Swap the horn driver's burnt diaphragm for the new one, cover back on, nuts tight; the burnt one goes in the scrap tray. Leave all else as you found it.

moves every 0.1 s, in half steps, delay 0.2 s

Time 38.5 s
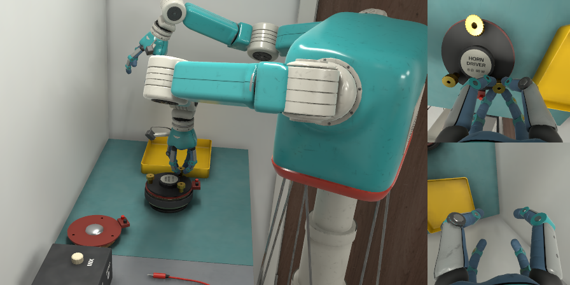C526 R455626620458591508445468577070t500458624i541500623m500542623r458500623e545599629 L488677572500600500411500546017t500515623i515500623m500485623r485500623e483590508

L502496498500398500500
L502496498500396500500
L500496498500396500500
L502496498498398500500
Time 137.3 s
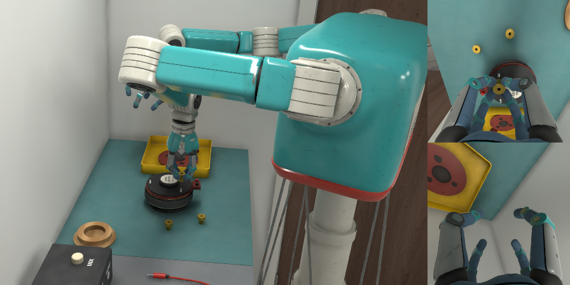C526 R456648620459591508412459523070t500459623i542500623m500542623r459500623e548600632 L489670551500600500430501429017t500515623i515500623m500485623r485500623e473578492

Li488502494m498513493r514501493
L500498500i488502494m498513494r514501493
Li488502494m498513494r514501493
Li488502494m498513494r514501493
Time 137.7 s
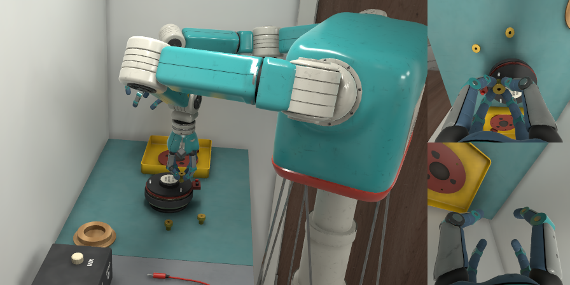C526 R455647621459591508412458523070t500459623i542500623m500542623r459500623e548600633 L489670551500600501430501429017t500515623i515500623m500485623r485500623e473578493

Li488501494m498513494r514501493
L502498498i488501494m498513494r513501494
L502508498i489501494m498513494r513501494
L504516499t500492496i489501494m498512494r512501494
L502518498i489501495m498512494r512501494
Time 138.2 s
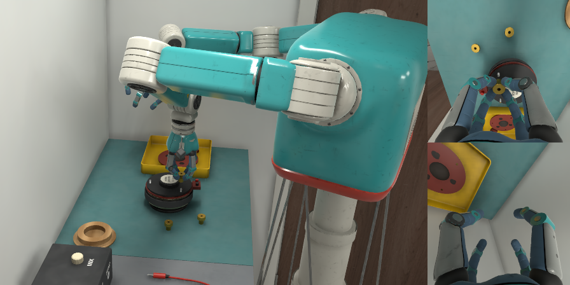C526 R455647620459591508412458523070t500459623i542500623m500542623r459500623e548600633 L489670551500600501430501429017t500515623i515500623m500485623r484500623e473578493

L502514498i490501495m498512494r512501494
L502512498i490501495m498512494r512501494
L500510498i490501495m498512494r513501494
L500510498498502500500i490501495m498512494r513501494
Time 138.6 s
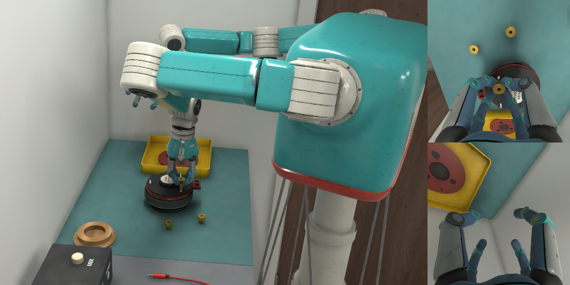C526 R455647620459591508412458523070t500459623i542500623m500542623r459500623e548600633 L489674551500600501429501429017t500515623i515500623m500485623r484500623e474581493

L502510500498512500500i490501495m498512494r513501494
L502506500500550502500i490501495m498512494r512501494
L502500498502590502500i490501495m498512494r512501494
L500500498502608500500i489501495m498511495r512501494
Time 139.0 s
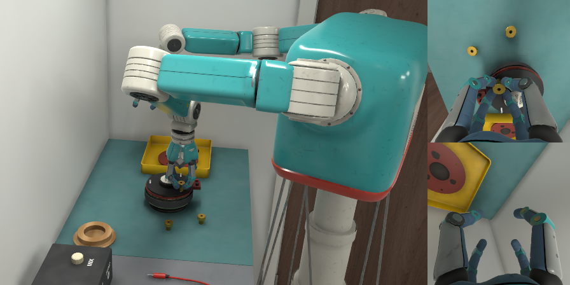C526 R455647620459591508412458523070t500459623i542500623m500542623r459500623e548600633 L489677551501600500427500432017t500515623i515500623m500485623r484500623e474583494

L500500498500612500500i490501495m498511495r512501494
L500498498500612500500i490501495m498511494r512501494e501492504
L502498498500610500500i490501495m498512494r512501494
L502500498502612500500i490501495m498512494r512501494
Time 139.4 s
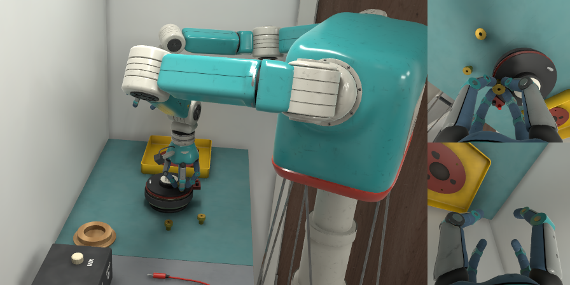C526 R455647620459591508412458523070t500459623i542500623m500542623r459500623e548600633 L489678551500600500400500501017t500515623i515500623m500485623r484500623e474582494

L500500498502612500500i490501495m498511495r512501494
L500498498500612502500i490501496m498511495r512501495
L500498498500612502500i490501496m498511495r512501495e503494507
L500500498500612500500i490501495m498511495r512501494
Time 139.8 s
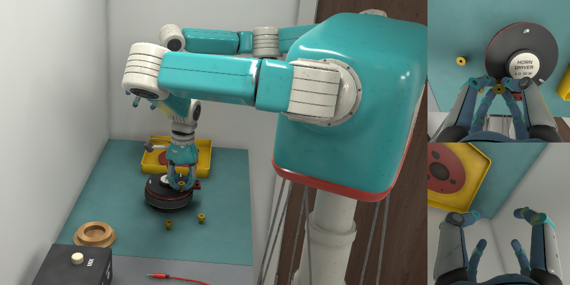C526 R455647620459591508412458523070t500459623i542500623m500542623r459500623e548600633 L489678551500600500434500575017t500515623i515500622m500485623r484500623e474581495

L502500498500612500500i490501495m498511495r512501494
L502500498502610500500i490501495m498511495r513501494
L500500498502612500500i490501495m498511495r512501494
L500498498500612500500i490501495m498511495r512501494
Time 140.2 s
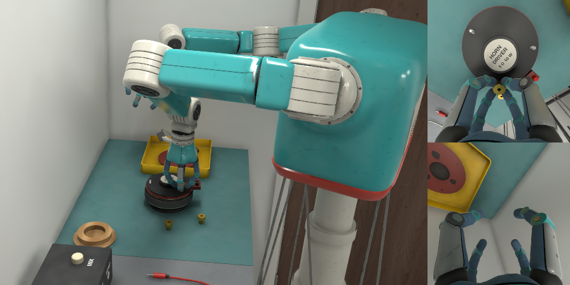C526 R455647620459591508412458523070t500459623i542500623m500542623r459500623e548600633 L489678551500600500513500599017t500515623i515500623m500485623r484500623e475581496

L500498498500614500500i490501495m498511495r512501494
L500500498500612500500i490501495m498511495r512501494e503492507
L500500498502612500500i490501495m498511495r512501494
L500498498502612502500i490501495m498511495r512501494
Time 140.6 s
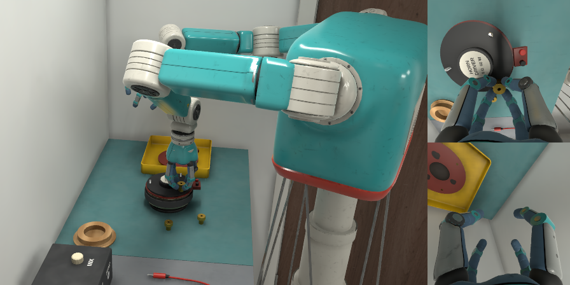C526 R455647620459591508412458523070t500459623i542500623m500542623r459500623e548600633 L489678551500600500583500556017t500516623i515500623m500485623r484500623e475580496

L500498498500612502500i490501495m498511495r512501494
L500500498500614500500i490502495m498511495r512501494
L500498498500612500500i489502495m498511495r512501494
L500498498502610500500i489502495m498511495r512502495
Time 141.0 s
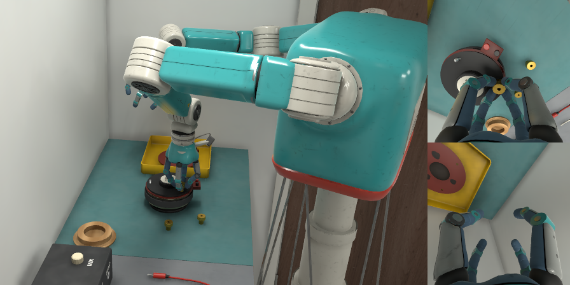C526 R455647620459591508412458523070t500459623i542500623m500542623r459500623e548600632 L489678551500600500596500474017t500516623i515500623m500485623r485500622e475579497

L500500498502610500500i489502495m498511495r512502495
L500500498500612502500i489502495m498511495r512502495
L502498498500604502500i489502495m498511495r512502495
L500498498500566500500i489502495m498511495r512502495
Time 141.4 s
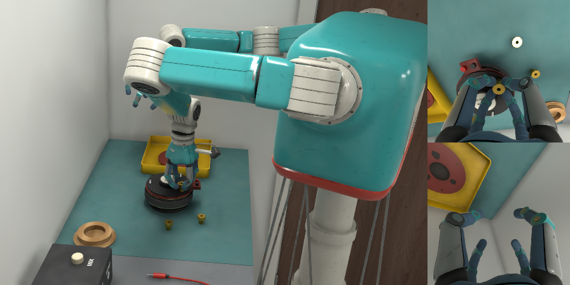C526 R455647620459591508412458523070t500459623i542500623m500542623r459500623e548600632 L489678551500600500544500410017t500515623i515500623m500485623r485500623e475580496

L500500498500524500500i489502495m498511495r512502494
Li489502495m498511495r512502494
Li489502495m498511495r511502495
Lt500494497i492501496m498509496r508501496
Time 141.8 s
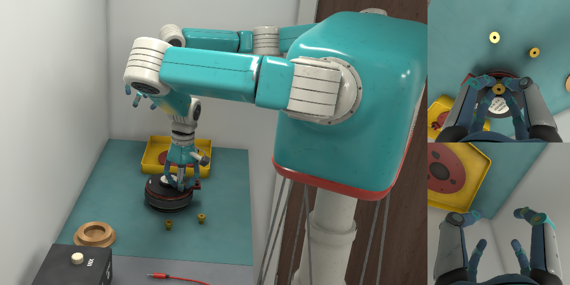C526 R455647620459591508412458523070t500459623i542500623m500542623r459500623e548600632 L489678551500600500495500400017t500515623i515500623m500485623r485500623e475580497

L500500498500498500500t500498499i497500499m499503499r503500499
L500498498500488500500t500501500i501500500m500499500r499500500
L500496498500450500500t500502500i502500500m500498500r498500500e501494504
L500494498500410500500t500504500i503500500m500497500r497500500
L502492500500390500500t500505500i504500500m500496500r496500500
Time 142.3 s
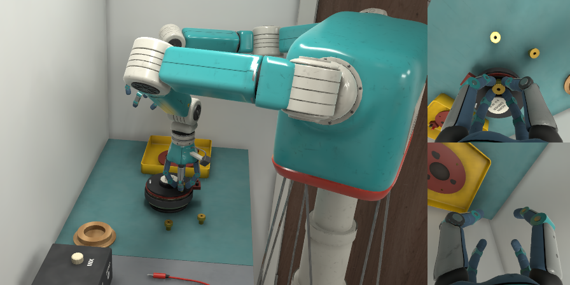C526 R455647620459591508412458523070t500459623i542500623m500542623r459500623e548600632 L489678551500600500503500400019t500516623i517500623m500483624r484500623e475580496

L502492500500388500500t500503500
L502494498500388500500m500497500r497500500
L502496498500388500500t500501500
L502498500500388500500i501500500e500502500
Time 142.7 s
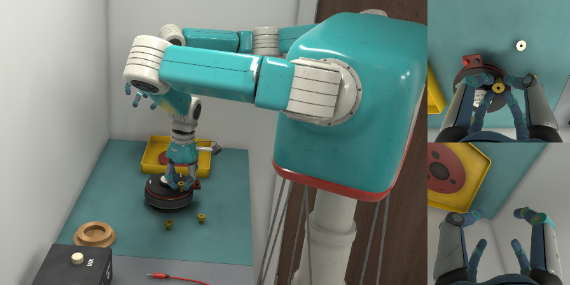C526 R455647620459591508412458523070t500459623i542500623m500542623r459500623e548600633 L489677551500600500574500433027t500520623i520500623m500480624r480500623e475579497

L500498500500386498500r499500500
L500496498500388498500
L502496498498388500500e502494502
L502498498498388500500
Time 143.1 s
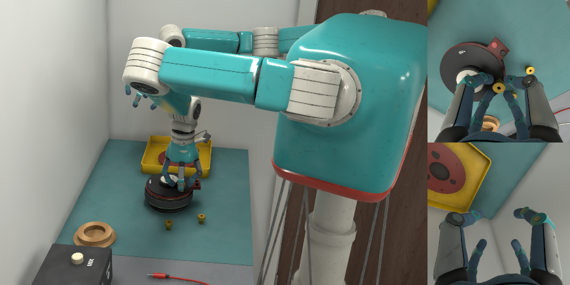C526 R455647620459591508412458523070t500459623i542500623m500542623r459500623e548601633 L489677551500600500599500513029t500521623i521500623m500478623r479500623e475579496

L502498500500390500500
L502498498500388500500
L500496498500388500500
L500496500500388500500
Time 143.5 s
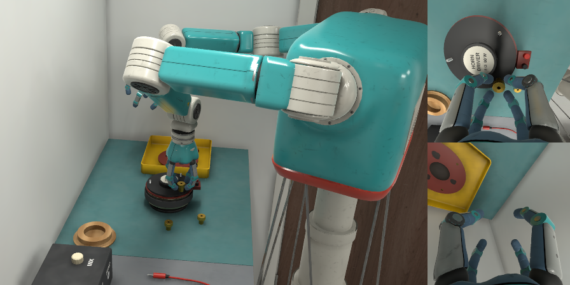C526 R455647620459591508412458523070t500459623i542500623m500542623r459500623e548600633 L489677551500600500556500583029t500521623i521500623m500478623r479500623e475579496

L502496500498388500500e500500500
L502498500498388500500
L502498500500388500500
L502496498500388500500
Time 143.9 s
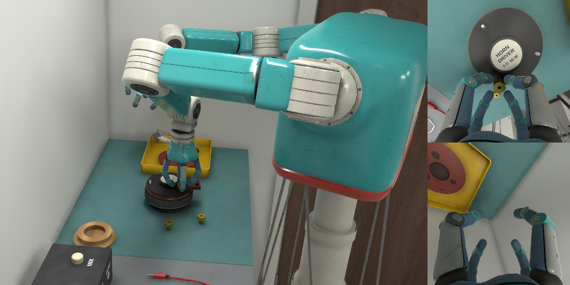C526 R455648620459591508412458523070t500459623i542500623m500542623r459500623e548600633 L489677551500600500475500597029t500521623i521500623m500478623r479500623e475580495

L502496498500388500500e500498500
L502498498498388500500
L502498500498388500500
L502500500500388500500
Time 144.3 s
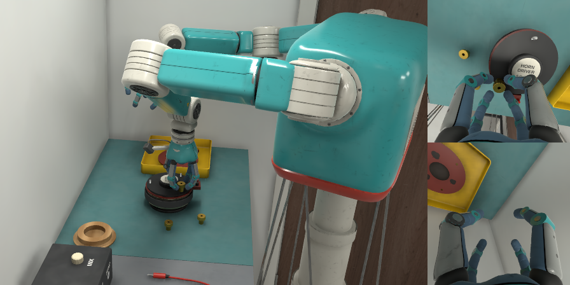C526 R455647620459591508412458523070t500459623i542500623m500542623r459500623e548600633 L489677551500600500410500544029t500521623i521500623m500478623r479500623e474580495

L500500498500388500500
L502500498498388500500e502502502
L502500498500396500500t500497500i496500500m500505500r504500500
R502498500 L502500500500436500500t500496500i495500500m500506500r505500500
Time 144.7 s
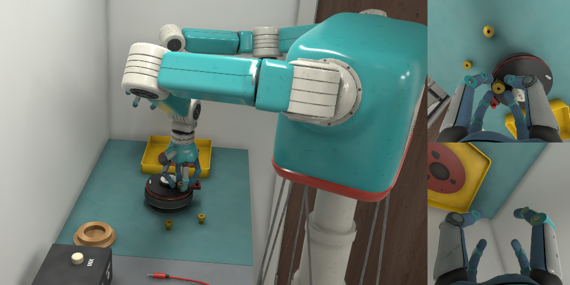C526 R455647620459591508412458523070t500459623i542500623m500542623r459500623e548600633 L489677551500600500408500461029t500521623i521500623m500478623r479500623e474581495

L502500498500478500500i495500500
Lt500496501i495500500m500506500r505500500
Lt500496501i495500500m500506500r505500500
L500496498t500495500i494500500m500501499r501500500
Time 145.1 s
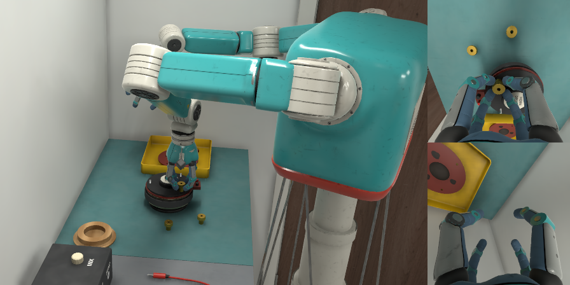C526 R455648620459591508412458523070t500459623i542500623m500542623r459500623e548600632 L489678551500600500430500429021t500518623i517500623m500483624r483500623e474582495

Lt500497498i495500498m500506497r505500498
Lt500494496i490500494m500512493r511500494
Lt500491494i485500491m500518491r516500491
L500496500500526500500m500518491
L500496498500570500500
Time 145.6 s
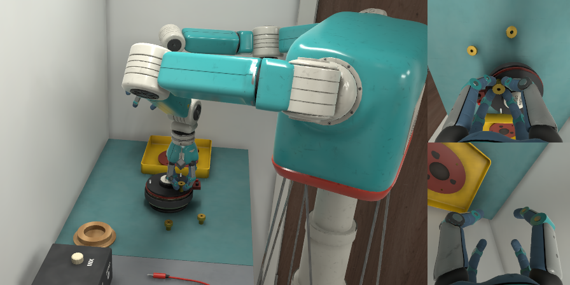C526 R455648620459591508412458523070t500459623i542500623m500542623r459500623e548600632 L489678551500600500430500429019t500515624i515500624m500484624r483500624e474582495

L500496498500602500500
L500496498500610502500m500516492
L500496498502610502500
L502496498502612500500
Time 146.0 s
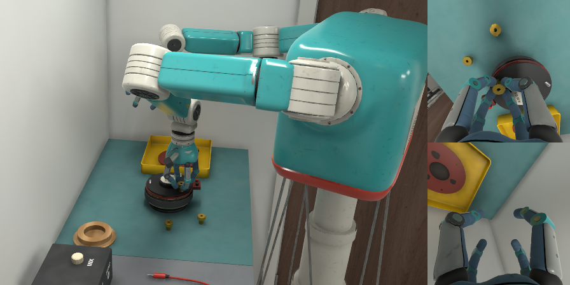C526 R455648620459591508412458523070t500459623i542500623m500542623r459500623e548600632 L489678551500600500405500468016t500515622i515500623m500485623r485500623e474582495

L500496498500612500500e501492504
L500496498500612500500
L502496498502612500500
L502496498502614500500
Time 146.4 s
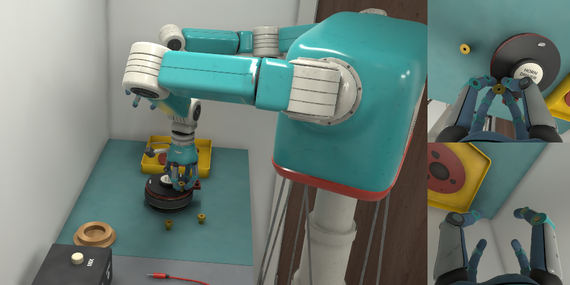C526 R455648620459591508412458523070t500459623i542500623m500542623r459500623e548600633 L489678551500600500413500550016t500515622i514500623m500485623r485500623e475581496

L502496498502614500500
L502496498500614502500
L502496498500612502500e503490507
L502496498502610500500
